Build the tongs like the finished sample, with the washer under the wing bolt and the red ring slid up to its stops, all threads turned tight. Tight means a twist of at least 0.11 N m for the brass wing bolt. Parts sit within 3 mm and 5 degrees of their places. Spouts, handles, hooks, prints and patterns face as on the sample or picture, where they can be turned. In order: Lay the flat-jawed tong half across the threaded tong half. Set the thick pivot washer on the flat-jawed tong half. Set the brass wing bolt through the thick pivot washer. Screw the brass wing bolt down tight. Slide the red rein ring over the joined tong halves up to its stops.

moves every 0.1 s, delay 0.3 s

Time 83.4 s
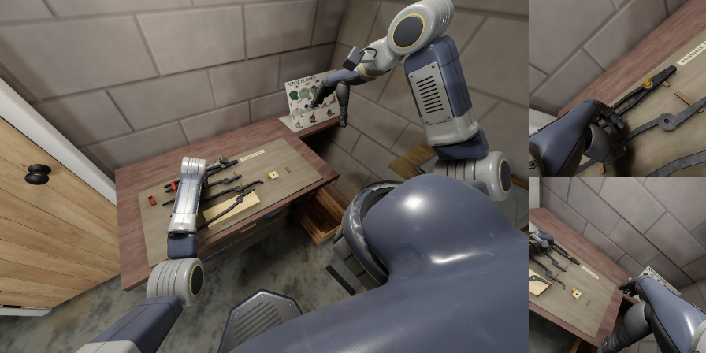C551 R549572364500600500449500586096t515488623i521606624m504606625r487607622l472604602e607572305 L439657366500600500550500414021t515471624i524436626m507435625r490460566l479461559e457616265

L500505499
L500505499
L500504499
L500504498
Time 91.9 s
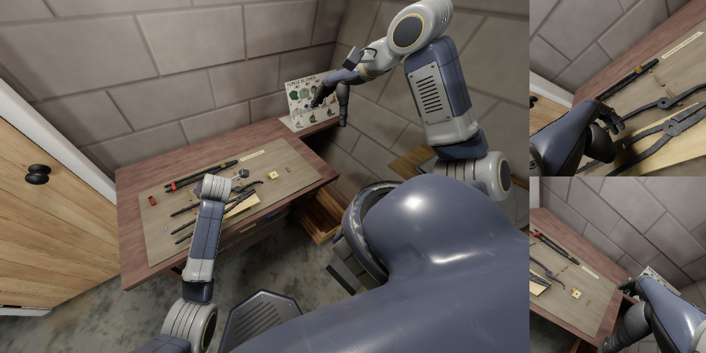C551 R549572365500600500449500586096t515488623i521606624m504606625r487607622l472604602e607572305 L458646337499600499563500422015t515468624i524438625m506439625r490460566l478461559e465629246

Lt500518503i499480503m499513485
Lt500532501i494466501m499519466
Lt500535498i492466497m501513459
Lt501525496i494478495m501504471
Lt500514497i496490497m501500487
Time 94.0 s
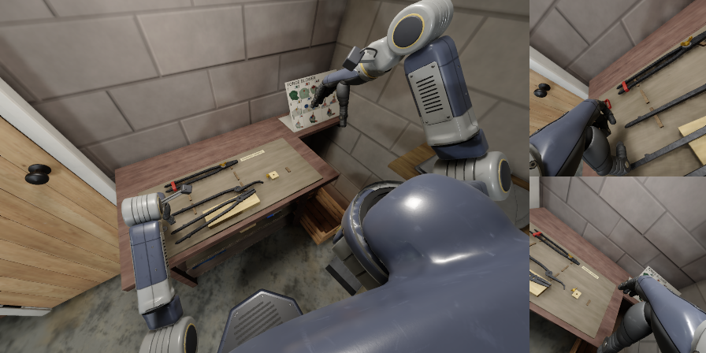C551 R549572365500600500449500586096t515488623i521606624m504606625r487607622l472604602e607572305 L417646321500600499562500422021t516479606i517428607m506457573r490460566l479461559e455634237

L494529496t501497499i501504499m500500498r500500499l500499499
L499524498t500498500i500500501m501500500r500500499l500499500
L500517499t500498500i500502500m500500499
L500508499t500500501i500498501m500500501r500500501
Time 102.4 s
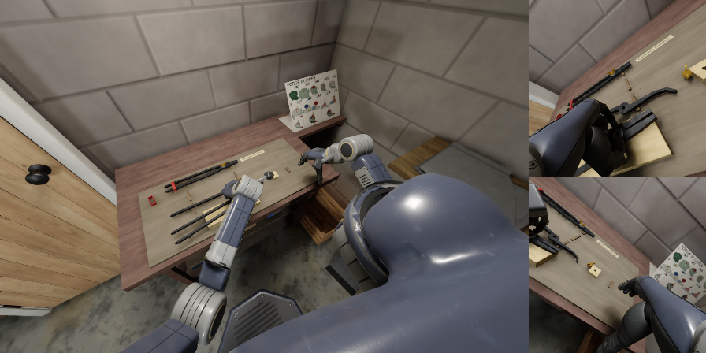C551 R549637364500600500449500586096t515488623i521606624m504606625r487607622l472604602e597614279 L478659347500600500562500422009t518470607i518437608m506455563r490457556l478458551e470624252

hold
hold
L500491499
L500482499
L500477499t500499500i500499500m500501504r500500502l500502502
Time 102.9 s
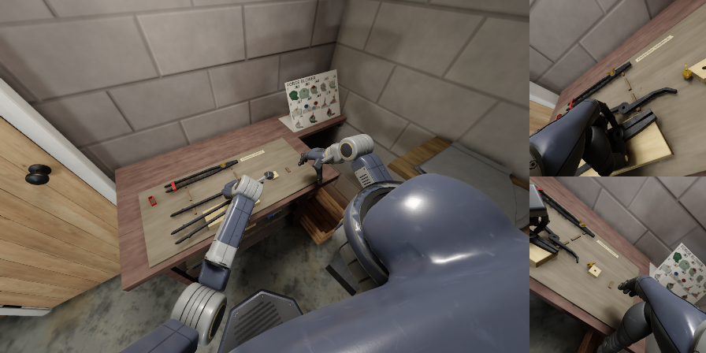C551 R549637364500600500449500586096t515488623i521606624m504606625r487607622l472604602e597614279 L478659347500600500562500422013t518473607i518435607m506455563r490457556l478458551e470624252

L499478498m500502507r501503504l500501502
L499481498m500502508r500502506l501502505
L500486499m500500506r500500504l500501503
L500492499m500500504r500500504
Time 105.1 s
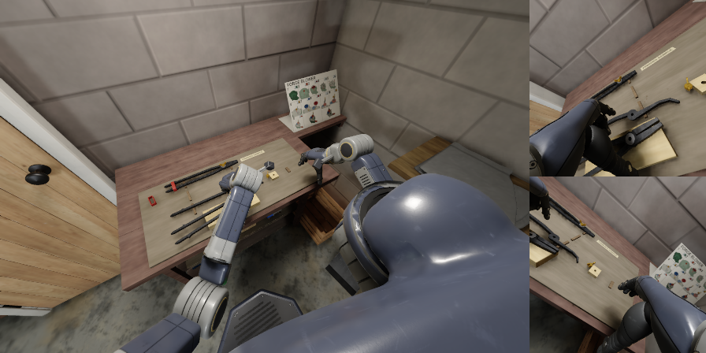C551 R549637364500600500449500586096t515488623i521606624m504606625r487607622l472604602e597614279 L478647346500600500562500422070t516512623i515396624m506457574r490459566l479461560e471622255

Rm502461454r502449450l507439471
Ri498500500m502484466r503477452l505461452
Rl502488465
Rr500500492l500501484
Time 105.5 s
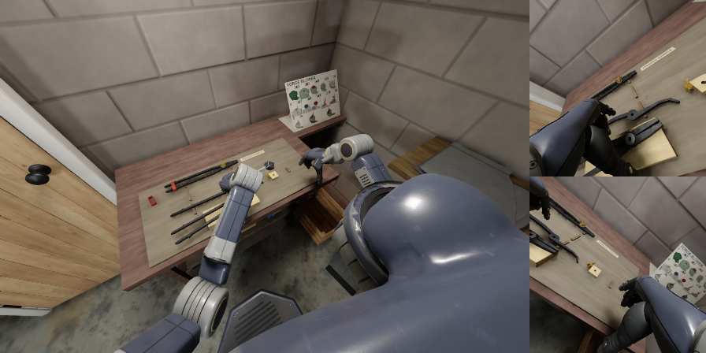C551 R549637364500600500449500586079t515488623i517606624m504559609r487564614l474577609e597614279 L478647347500600500562500422071t515512623i515396624m506457574r490459566l479461560e471622255

Rr500500498l501500497
Rl501500498
Rl500500498
Rl500500499
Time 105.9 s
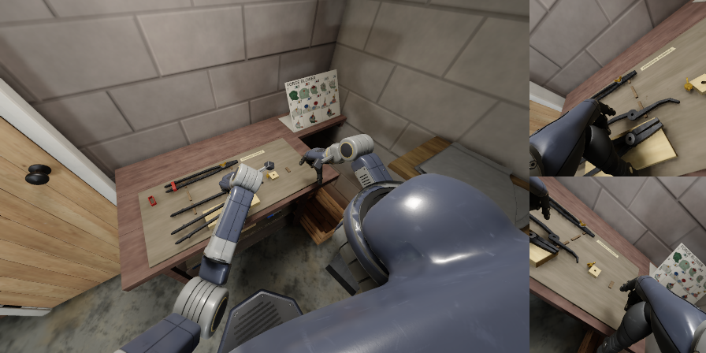C551 R549637364500600500449500586071t515488623i515605624m506544575r490540567l479538563e597614279 L478647347500600500562500422071t515512623i515396624m506457574r490459566l479461560e471622255

Rl500501499
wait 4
R489502504501504500500t500502500i500499500 L489499493502500497500t500496501i500502500
R476504509501509500500t500510502i500491502 L477498485504500494500t500484502i500510501
R463507514500513500500t500513501i500488501 L465498478507500491500t500483502i500512501
R455509518501517500500t500513499i500485496 L457498473509500489500t500487500i500510499
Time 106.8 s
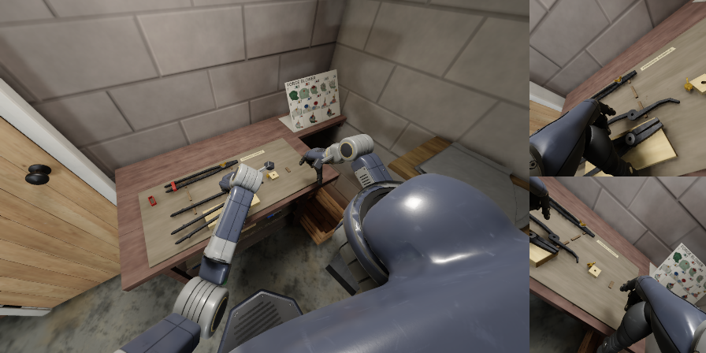C551 R549637364500600500449500586072t515488623i515606624m506543575r490541566l479539560e597614279 L478647347500600500562500422071t515512623i515396624m506457574r490459566l479461560e471622255

R451509520501519500500t500511493i500488491e474505539 L454498471509500488500t500490500i500510500
R451510520501519500500t500512486i501487483e471502542 L454497470509500488500t500488500i500511500
R453511520501519500500t501511485i501490487e466501541 L454497471510500489500t500487500i500512500
R456514519501518500500t500505491i500497492e464500536 L456498472510500489500t500490500i500511500
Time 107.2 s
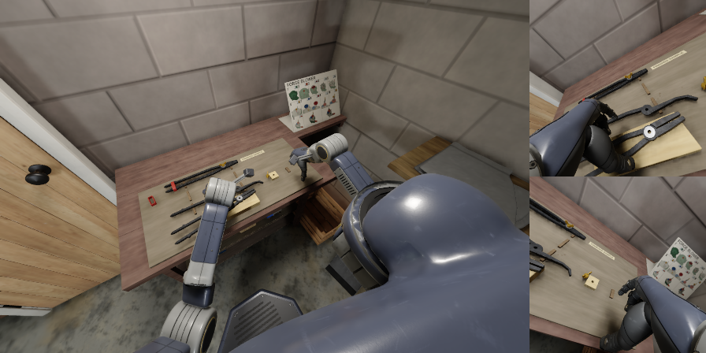C551 R535640371500600500466500594051t515501624i515591624m506543575r490541566l479539560e590617289 L465647338513599510563500422047t516495625i515409626m506457574r490459566l479461560e463631242

R466520514502514500500t499501497i499501500e470501523 L462498475508500490500t500491500i500512500
R478526508502508500500t500507497i500495498m500500498r500500499l500500499 L468499479506500492500t500492500i500512500
R490524503501503500500t500502498i500498500m500500499r500499500l501500500 L476499484505500494500t500490500
R497518500500501500500t501506498i501494498m500500499r500500499l500500499 L484499488504500495500t500496500i500506500
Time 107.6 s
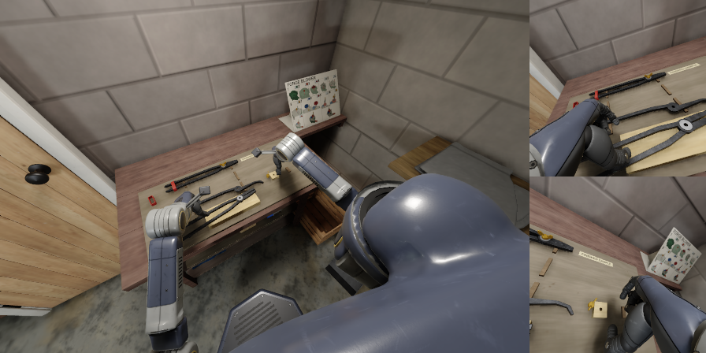C551 R515645380500600500493500600030t516515609i516577608m506543575r490541566l479539560e576617307 L446645327529593524562500422026t515481625i515424626m506457574r490459566l479461560e457637225

R500510499t500499500i500501501m500500501r500500501l500500501 L492499493t500495500i500504500
Lt500497499i500504499
R500500499 Lt500492498i501508498m500500497r500500498l500499498
Ri500501500 Lt500499500i499500500m500499500r500501500l500499500
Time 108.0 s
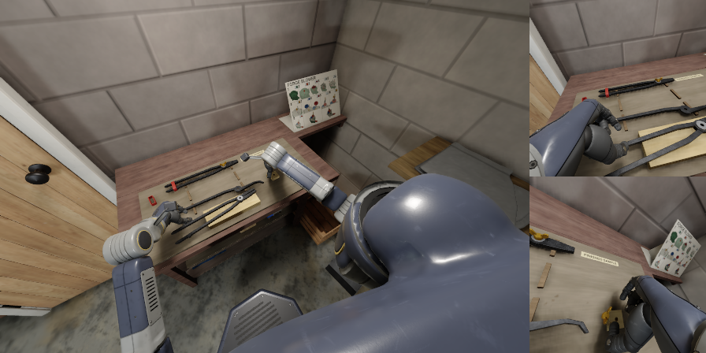C551 R509656383501600501501499600025t516519606i516574607m506543574r490540566l479539559e570619308 L435645320539587531562500422010t515472625i515436626m506457574r490459566l479461560e456638218

Rl500500499 L500500499i500498501m500500501
Lr500500501l500500501
Li500499500
hold
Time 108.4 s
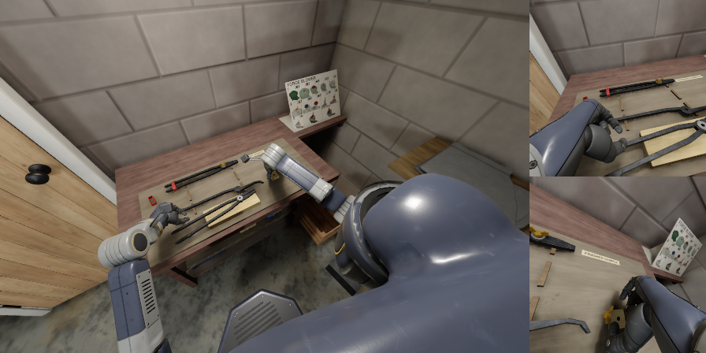C551 R509657383500600501501499600026t516518607i516575608m506543574r490540566l479539560e570620308 L435645319539587531562500422002t516466624i516442625m506457573r490460565l479461559e456638218

hold
hold
L500500499
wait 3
R500501499
R500504498
R500505498500499500500
R500505498
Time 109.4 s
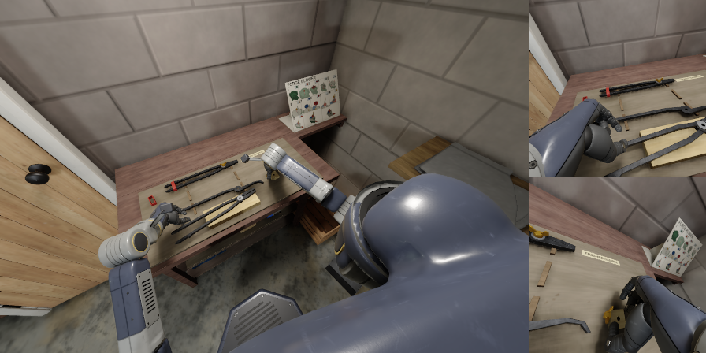C551 R508657383500600501501499600026t516518607i516576608m506543574r490540566l478539559e570620308 L435645320539587531562500422006t515468625i516439625m506457575r490460566l478460560e456638218

R499505499
R499505499
R500504499
R500504499
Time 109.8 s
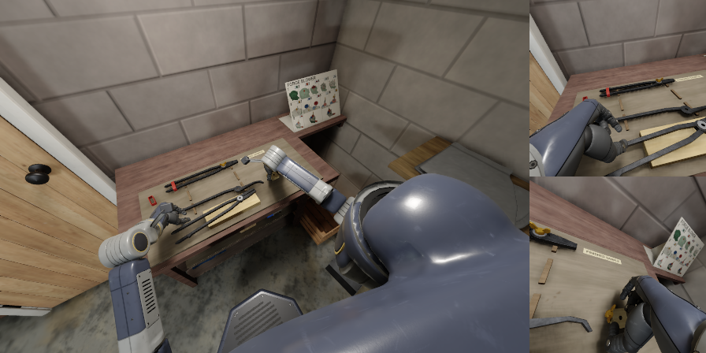C551 R509659382500600501500499600026t516518607i516576608m506543574r490540566l478539559e570620307 L435645320539587531562500422006t515468625i516439625m506457575r490460566l478460560e456638218

R500505499
R500505498
R500505498
R500505499
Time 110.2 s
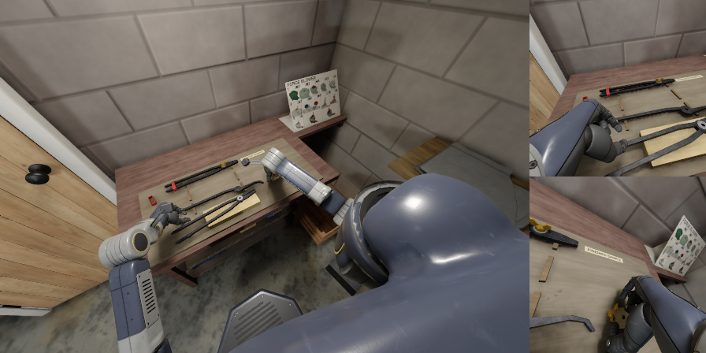C551 R508661382500600501500499600026t516518607i516576608m506543574r490540566l478539559e570621306 L435645320539587531562500422006t515468625i516439625m506457575r490460566l478460560e456638218

R500503499
R500501499
hold
hold
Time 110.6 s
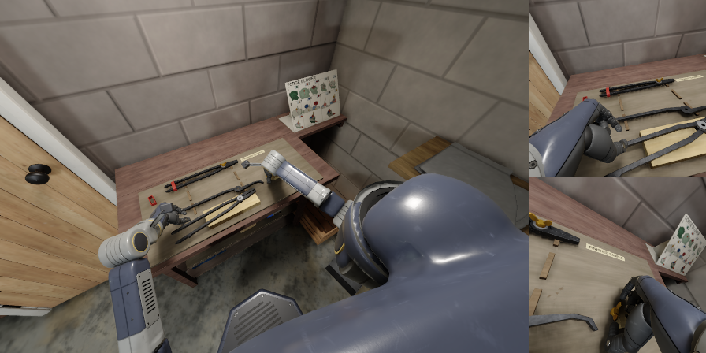C551 R508664382500600501500499600026t516518607i516576608m506543574r490540566l478539559e569622305 L435645320539587531562500422006t515468625i516439625m506457575r490460566l478460560e456638218

Ri500499500
Rt501505500i500495500
hold
Ri501495500
Ri500495500
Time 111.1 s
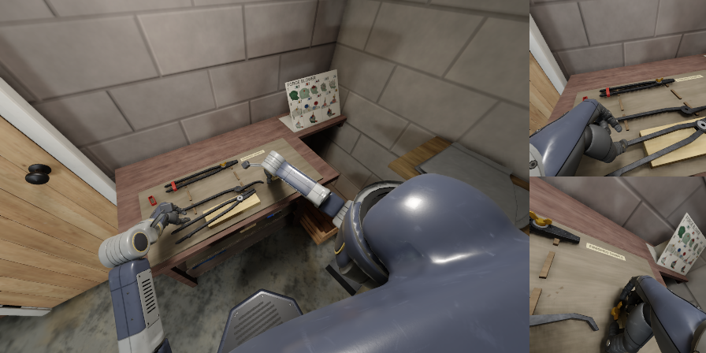C551 R508664382500600501500499600026t516518607i516575608m506543574r490540566l478539559e569622305 L435645320539587531562500422006t515468625i516439625m506457575r490460566l478460560e456638218

Rt499496500i500499500
Rt499499499i500498499m500500499r500500499
Rt500503498i501497498m500500497r500500497l501500498
Rt501507498i501493497
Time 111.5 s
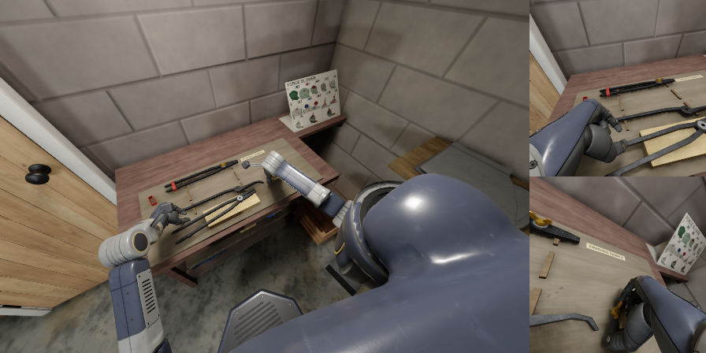C551 R508664382500600501500499600019t517522607i517569608m506543574r490540566l478539559e569622305 L435645320539587531562500422006t515468625i516439625m506457575r490460566l478460560e456638218

Ri501494498m500500497r500500497l501501497
Rt500505499i501493498m500500497r500500497
Rm500500497r500500497l500500498
Rt500505499m500500497r500500497l500500498
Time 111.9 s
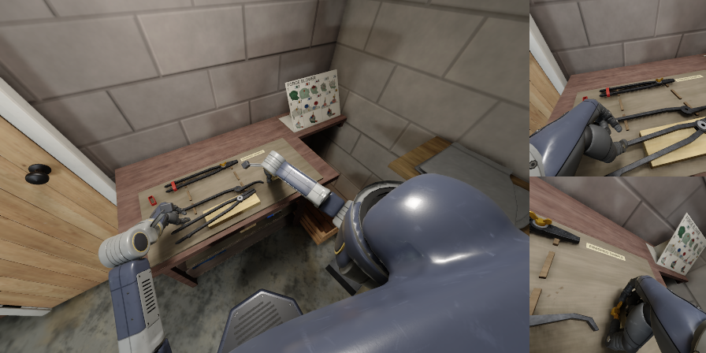C551 R508664382500600501500499600018t517523606i517568607m506544572r490540564l479539557e569622305 L435645320539587531562500422006t515468625i516439625m506457575r490460566l478460560e456638218

Rm500500497r500500497l500500498 L500500499
R500492499e502496505 L500505499
R500481499m500500497r500501497l500501498e503493508 L499513499
R496473494500495500500e505492508 L499520499
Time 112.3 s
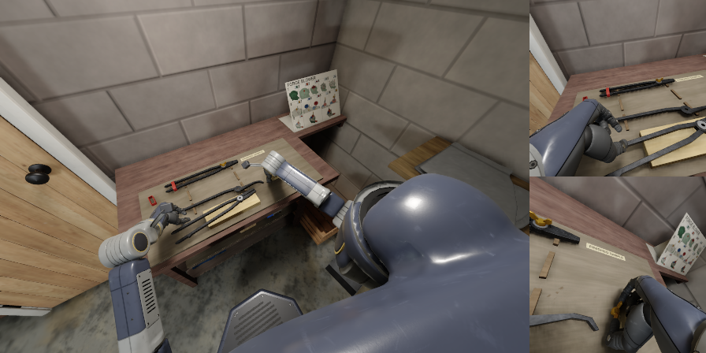C551 R508664382500600501500499600017t517524607i517568607m506544568r490540560l479540554e569622305 L435645320539587531562500422006t515468625i516439625m506457575r490460566l478460560e456638218

R489469487500488500500 L499522499
R482476479500480500500i501493498m500501498r499501499l500501499 L500520499
R476488472500473500500 L500516498
R472496467499468500500e509496498 L500510498
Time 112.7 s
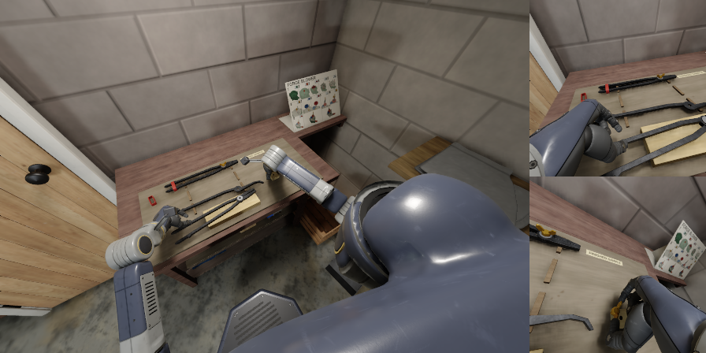C551 R507656381500600501495499600017t517524607i517568607m506544564r490541557l478541552e571620307 L434652320539587531562500422006t515468625i516439625m506457575r490460566l478460560e456638215

R471498466499467500500r500502499l500500499e509493502
R472498467500468500500e507492505
R472498468500469500500
R475498471499471500500
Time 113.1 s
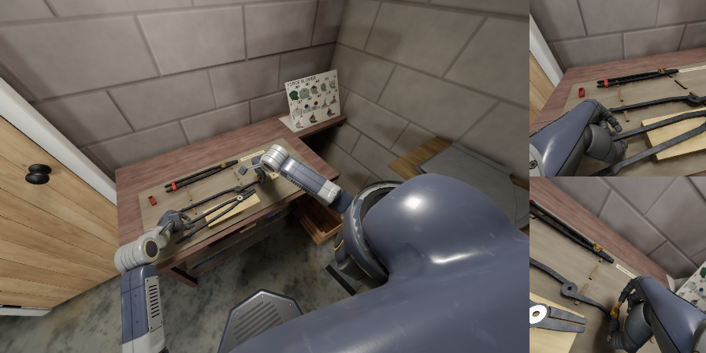C551 R496651369500600501454499589017t517524607i517568608m506545563r490542556l478542551e575618307 L434658320539587531562500422006t515468625i516439625m506457575r490460566l478460560e456638212

R478498474499475500500
R483498480500481500500
R487498485500486500500
R493499491499491500500
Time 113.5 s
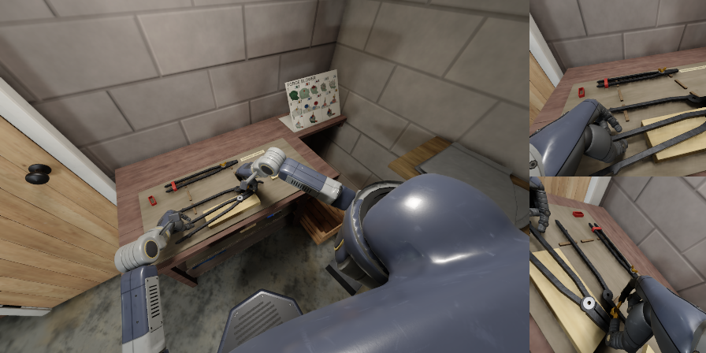C551 R485651356501600501420500560017t517524607i517568608m506545563r490543556l478542551e577615310 L434658320539587531562500422006t515468625i516439625m506457575r490460566l478460560e456638212

hold
R500499499500500501500
R500499499
hold
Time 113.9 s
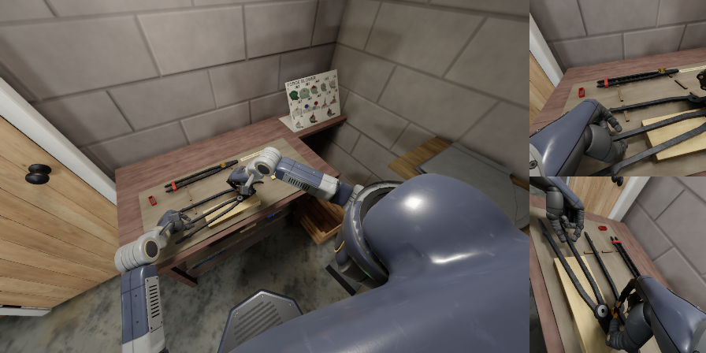C551 R480650350501600500410501544017t517524607i517568608m506545563r490543556l478542551e576612313 L434658320539587531562500422006t515468625i516439625m506457575r490460566l478460560e456638212

hold
R500500499
R499501497
R498502495500500501500
R498503495
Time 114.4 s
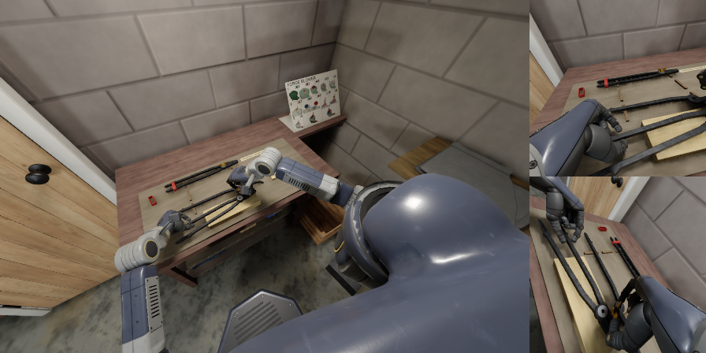C551 R480650350500600500410500544017t517524607i517568608m506545563r490543556l478542551e576613312 L434658320539587531562500422006t515468625i516439625m506457575r490460566l478460560e456638212

R498503495500500501500
R498503495500500501500
R498503495500500501500
R498503495500500501500e501501498
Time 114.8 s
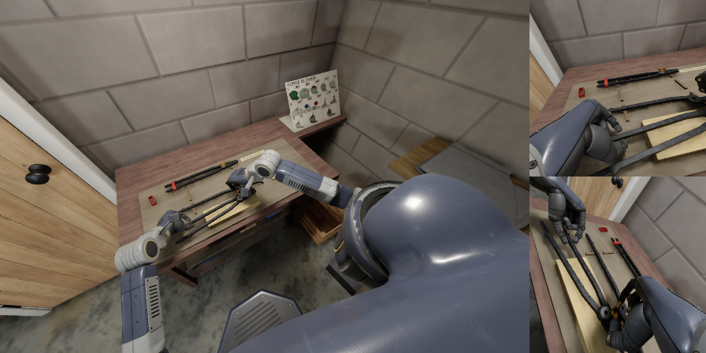C551 R479651349499600500410499544017t517524607i517568608m506545563r490543556l478542551e576614311 L434658320539587531562500422006t515468625i516439625m506457575r490460566l478460560e456638212

R499503497501500501500e502500499
R500503499
R501502499
R500502499
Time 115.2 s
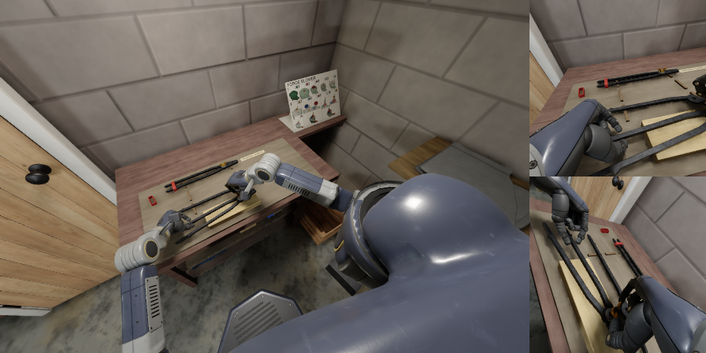C551 R479653347497600500410497544017t517524607i517568608m506545563r490543556l478542551e576615310 L434658320539587531562500422006t515468625i516439625m506457575r490460566l478460560e456638212

R500503499
R500504499
R500504499t499504498
hold
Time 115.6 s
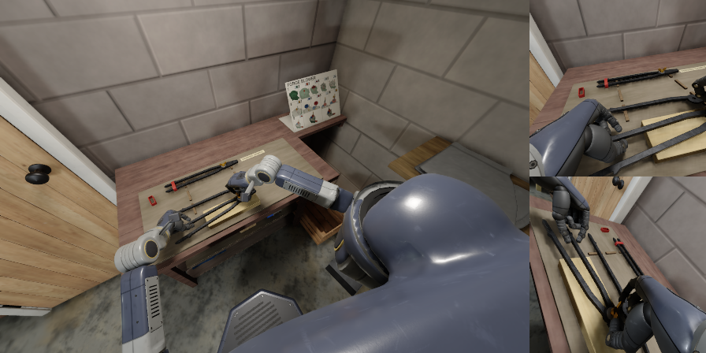C551 R479655347497600501410497544017t517524607i517568608m506545563r490543556l478542551e576615309 L434657320539587531562500422006t515468625i516439625m506457575r490460566l478460560e456638212

R500501499
hold
hold
R501500499500508500500
R501501498500519500500
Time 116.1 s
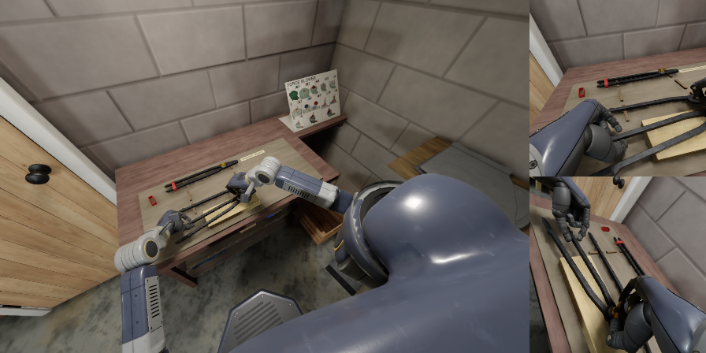C551 R479656348497600501410497544017t516524607i517568608m506545563r490543556l478542551e576616309 L434657320539587531562500422006t515468625i516439625m506457575r490460566l478460560e456638212

R501501498500531500500
R501501499500540500500
R501500499500545500500e466523482
R501500498500546499500
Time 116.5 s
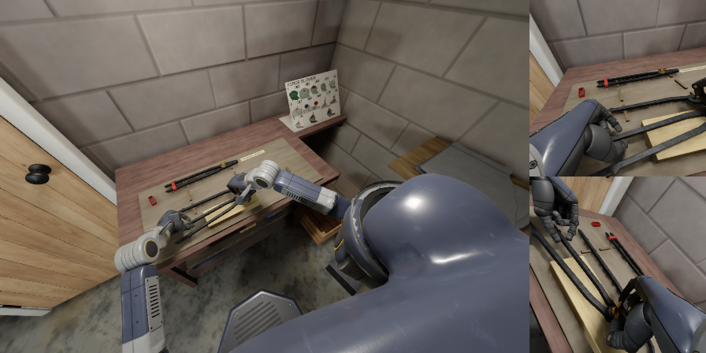C551 R479656347497600501420497560017t516524606i517568608m506545563r490543556l478542551e575619306 L434658320539587531562500422006t515468625i516439625m506457575r490460566l478460560e456638212

R501501498500546499500e462508502
R501501498501546500500
R501501498501546500500e460497517
R501501498500545499500
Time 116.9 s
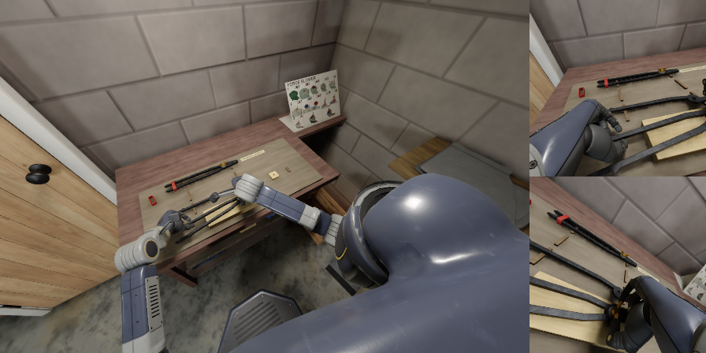C551 R479656347498600502474498597017t516524606i517568607m506545563r490543556l478542551e561629298 L434658320539587531562500422006t515468625i516439625m506457575r490460566l478460560e456638213

R501500498500540499500
R500500497500532500500 L500499500
R500500498500518500500
R501500498
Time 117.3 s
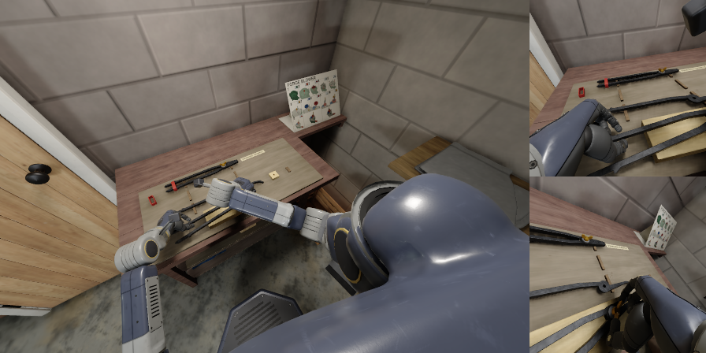C551 R480656347500600503539497592017t516524606i517568607m506545563r490543556l478542551e545628304 L434658320539587531562500422006t515468625i516439625m506457575r490460566l478460560e456638213

hold
hold
Rt500503499i501495499
Rt500501500i500498500
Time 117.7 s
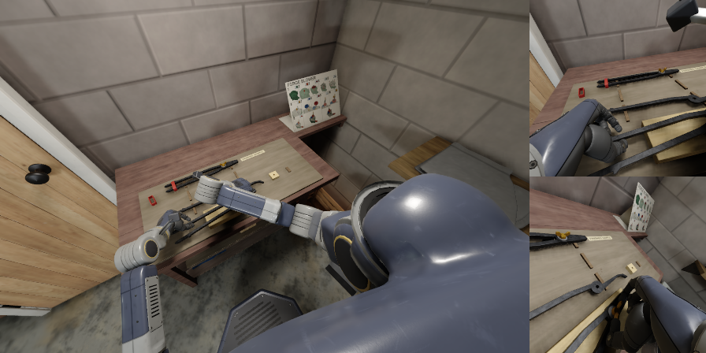C551 R480656347501600503559497581017t516524606i517568607m506545563r490543556l478542551e537626306 L434657320539587531562500422006t515468625i516439625m506457575r490460566l478460560e456638213

Rt500499500i500501500
Rt500498500i500502500
Rt500496500i500503499
Rt499495500i500504500
Ri499503500
Rt500499500i499502500m500499505r500498504l501498504
Rm500498507r500499503l500499503
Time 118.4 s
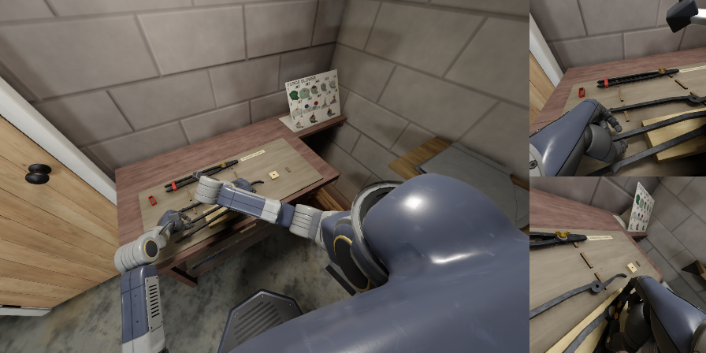C551 R480656346501600503559497581022t516521607i517572607m506545563r490543556l478542551e537626306 L434657320539587531562500422006t515468625i516439625m506457575r490460566l478460560e456638213

R500498499i500501500m500499507r500498506l501498505
R500495500m500500506r500499504
R499491500m500501504r500500504l500500502e494502495
R500489499r500500502l500500502e489507485
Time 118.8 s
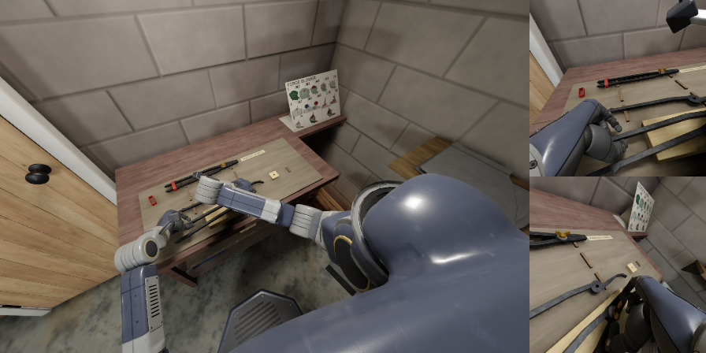C551 R480656346501600503559497581025t516519607i516574607m506543569r490542559l478540554e537626306 L434657320539587531562500422006t515468625i516439625m506457575r490460566l478460560e456638213

R501490498m500500501r500500502e489508482
R501492499m500500501r500500502e490506486
R501495499r500500502l501500502e494503493
Rr500499501
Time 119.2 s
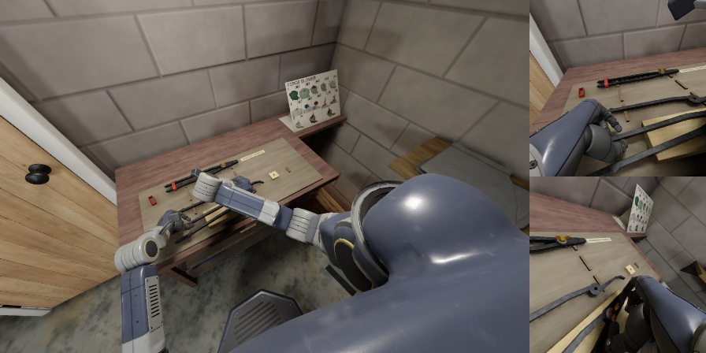C551 R479653346501600503559497581025t516519607i516575608m506544573r490541564l478539557e534628303 L434658320539587531562500422006t515468625i516439625m506457575r490460566l478460560e456638212

Rr500499501
hold
hold
hold
R501500500
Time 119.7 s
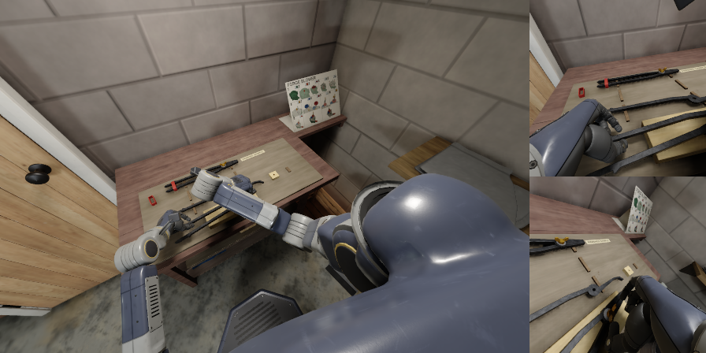C551 R480651346501600503559497581025t516519607i516575608m506544574r490540566l479539559e532629299 L434657320539587531562500422006t515468625i516439625m506457575r490460566l478460560e456638212

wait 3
R501499499495486502500t502508500i501492500 L501500498
R501499500491469504500t502512500i502488500 L502499497
R502499500493457502500 L503499497
R501499500497450501500i500495500 L503499497
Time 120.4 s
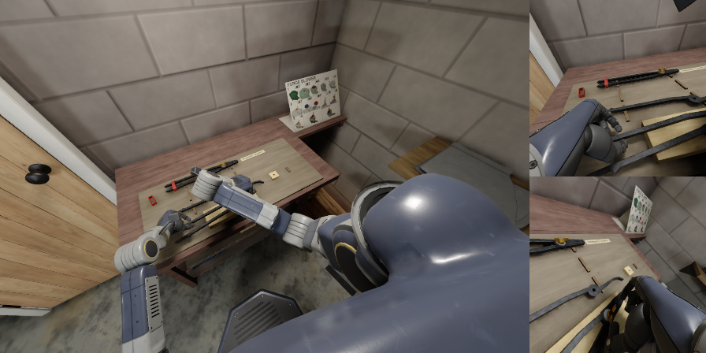C551 R480651347501600503559497581025t516519607i516575608m506544574r490540566l479539560e532629299 L434657320539587531562500422006t515468625i516439625m506457575r490460566l478460560e456638213

R500499500499446500500t499497500i499499500 L503499497
R500499500501446500500t499496499i500497499m500500499r500500498l500500499 L502499497
R499500500501446500500t500501500i500499500m499500500r499500500l500500501e518501493 L502500497
R499500500500446500500r500500501l500500501 L502500497
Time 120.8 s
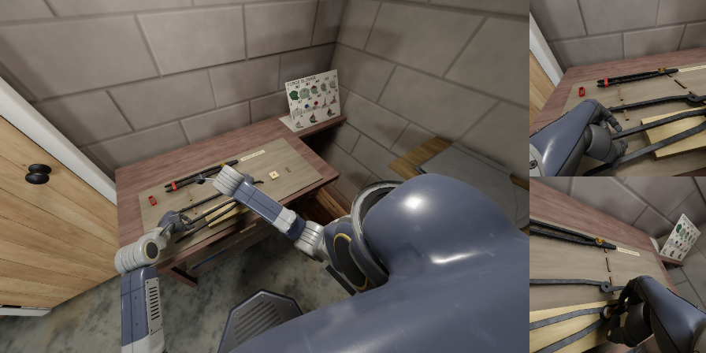C551 R480651347500600492503508600008t518530607i518563608m506544574r490540566l479539560e542633293 L435657319539587531562500422006t515468625i516439625m506457575r490460566l478460560e456638211

R500500500500446500500m500500501r500500501
R500499500500446501500t500501499i500498499m501500500r500500499l500500499
R500499500500445500500t500501499i500500501r500500499l500500499
R500500499500445500500t500501500i500501500
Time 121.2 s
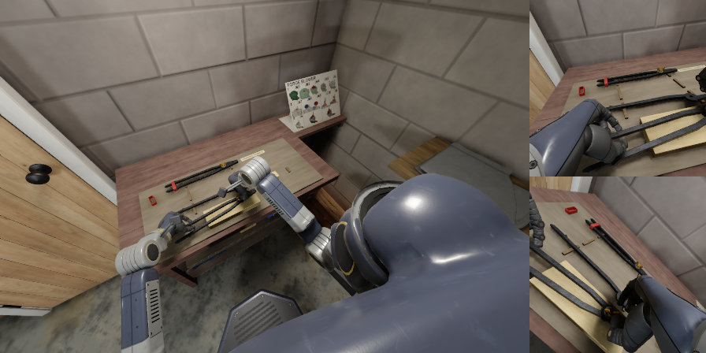C551 R479651347506600495429508570008t517530607i518562608m506544574r490540566l479539560e550634290 L436658318539587531562500422006t515468625i516438625m506457575r490460566l478460560e456638210

R499500498499445500500i500501500r500500501
R499499498499446500500
R499499498500446500500
R500499498500446500500e482468537
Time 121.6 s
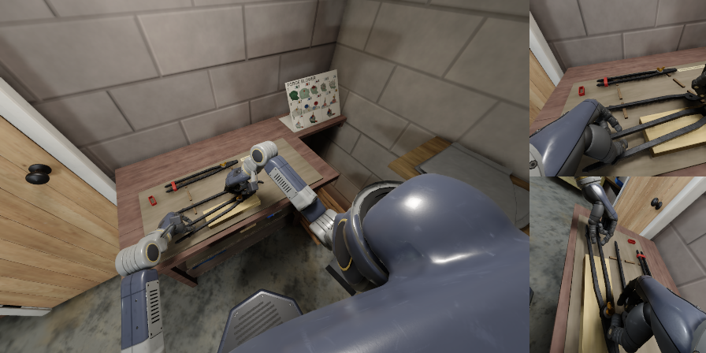C551 R479651347507600501400507496006t517531606i518562608m507543574r490540566l478539559e553627303 L436658318539587531562500422006t515468625i516438625m506457575r490460566l478460560e456638210

R500499497500446500500
R500499498500446500500
R499499497500446500500e471467523
R499501497500447500500e476461523
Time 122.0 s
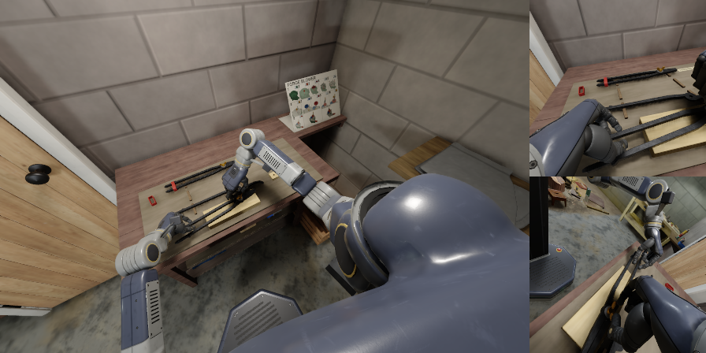C551 R479651347505600505435507424006t517532607i518563608m507543574r490540566l478539559e548615320 L436658318539587531562500422006t515468625i516438625m506457575r490460566l478460560e456638210

R501506499500456500500e481465518
R502511500500469500500e484480509
R501512499500489501500e493496501
R500510499500510501500
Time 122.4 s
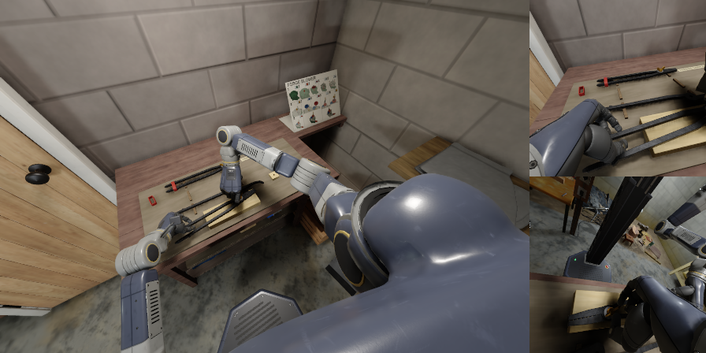C551 R478652346500600507511507401006t517532607i518563608m507543574r490540566l478539559e536600331 L436658318539587531562500422006t515468625i516438625m506457575r490460566l478460560e456638210

R501505499500531500500
R501501500500547500500
R501499500500553500500e536521490
R501499500500554500500
